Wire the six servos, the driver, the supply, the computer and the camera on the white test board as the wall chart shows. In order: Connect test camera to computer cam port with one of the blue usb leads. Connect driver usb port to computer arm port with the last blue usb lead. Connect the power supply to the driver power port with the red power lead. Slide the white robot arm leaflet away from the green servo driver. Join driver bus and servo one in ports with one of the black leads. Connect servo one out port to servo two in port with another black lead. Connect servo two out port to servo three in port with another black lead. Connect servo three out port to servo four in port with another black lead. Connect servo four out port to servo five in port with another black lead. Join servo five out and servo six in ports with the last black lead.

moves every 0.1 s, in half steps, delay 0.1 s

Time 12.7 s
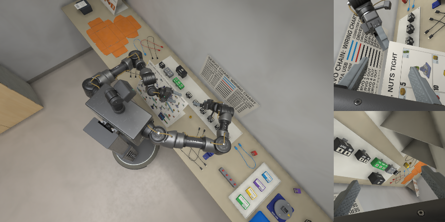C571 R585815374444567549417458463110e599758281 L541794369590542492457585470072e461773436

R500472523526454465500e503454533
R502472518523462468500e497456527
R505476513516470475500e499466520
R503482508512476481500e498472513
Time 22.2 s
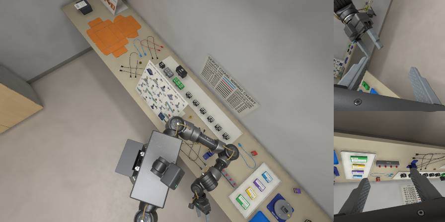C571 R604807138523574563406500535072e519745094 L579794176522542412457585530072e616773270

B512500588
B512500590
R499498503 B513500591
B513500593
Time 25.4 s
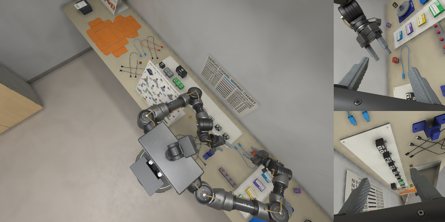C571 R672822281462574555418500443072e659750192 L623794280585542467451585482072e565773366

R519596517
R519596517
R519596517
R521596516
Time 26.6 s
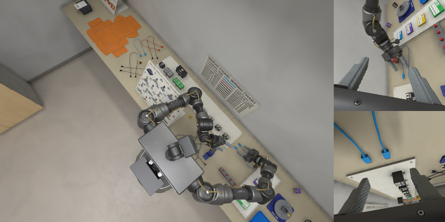C571 R680861288462574555418500443072e661774213 L623794280585542467451585482072e565773366

hold
R495508508500498500461
R489518517
R483528523500498500500
R485532523
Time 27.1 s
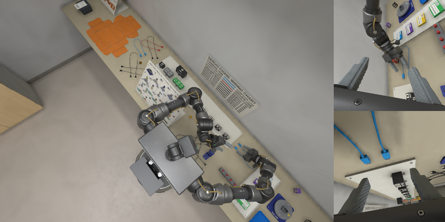C571 R679862289461574555418500443071e661775215 L623794280585542467451585482072e565773366

R485534523500498500500
R489536517499498498500
R492534513
R495532508
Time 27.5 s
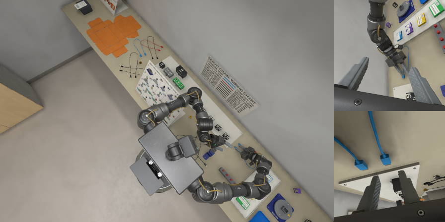C571 R676869293461574554419500442033e660780220 L623794280585542467451585482072e565773366

R496528506
R496524501500498500500
R498516501
R501510502
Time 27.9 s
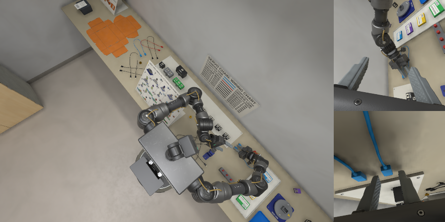C571 R675875294461575554419500441033e659784223 L623794280585542467451585482072e565773366

hold
R500502500
hold
R500502500500502500467
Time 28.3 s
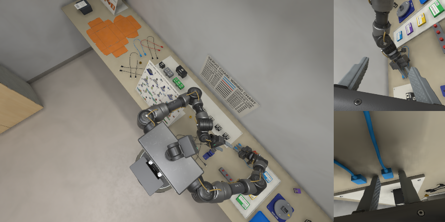C571 R675876295461574554419500441033e658785224 L623794280585542467451585482072e565773366

hold
R499502498500500500500
hold
hold
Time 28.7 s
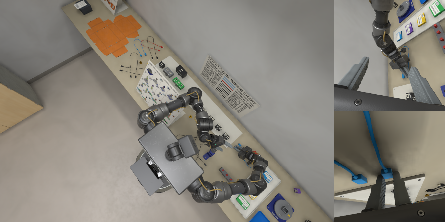C571 R675876295461574554419500441015e658785224 L623794280585542467451585482072e565773366

hold
R498478501501502502500 L490508484
R498450501500506506500 L480516469499502503500
R501420502503514514500 L468526448498504505500
R500408500504520522500 L462532435498504507500e536466440
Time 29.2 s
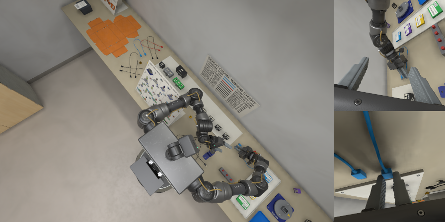C571 R675872295461574555418499442015e659782221 L621795277584543467450585482072e567773363

R499410498504524528500 L458538426498504507500e541458426
R499422498505526530500 L463540426499504504500e535486419
R500432500505526530500 L474544435
R499438503504526528500 L485542446497502499500
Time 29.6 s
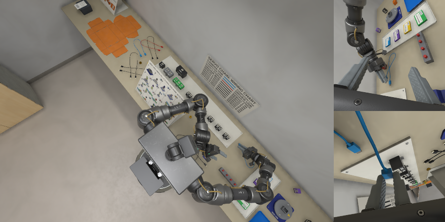C571 R675855294458565563411485456015e661776211 L614802263581545464446583483072e574769350

R499442503504526528500 L494532466
R501446502506526528500 L501520485499502496500
R501448502506526528500 L507512495
R500452500504526528500 L509510501501500497500
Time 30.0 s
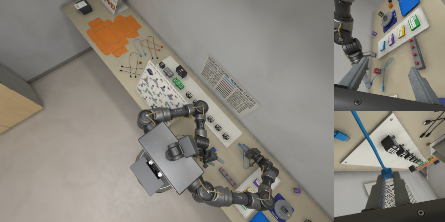C571 R675843295459555573409468472015e660776202 L612809255582544462447583482072e574778344

R501454502505528530500 L509506501501500496500
R502458499505528530500 L510506503
R502462499504528528500 L511506507499500496500
R502464499506526528500 L511504507e492492520
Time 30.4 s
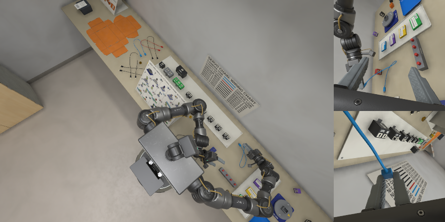C571 R676834295463545582414450489015e657778193 L614811255583542463449584483072e572780349

R502468499506526528500 L512504509501500496500
R502470499506526528500 L513504508501500496460
R502472499506526528500 L516504509501500496460
R502474499506526530500 L517504511501500496463
